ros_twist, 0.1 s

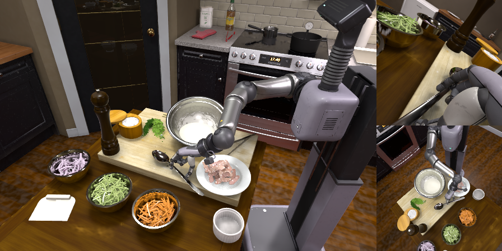R 588 213 968, 30 23 -93, 88 -45 17, 34, tips 12 8 104, 13 71 105, 5 36 63, -8 34 55. Camera 555 830 1613, 1 -81 -59, -100 -2 1

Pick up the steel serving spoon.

twist: {linear: {x: 0.000, y: 0.000, z: 0.000}, angular: {x: 0.11, y: -0.13, z: -0.15}}
gripper: {position: 0.034}
thumb: {thumb_x: 0.000, thumb_y: 0.000, thumb_z: 0.000}
index: {index_x: 0.000, index_y: 0.000, index_z: 0.000}
middle: {middle_x: 0.000, middle_y: 0.000, middle_z: 0.000}
ring: {ring_x: 0.000, ring_y: 0.000, ring_z: 0.000}
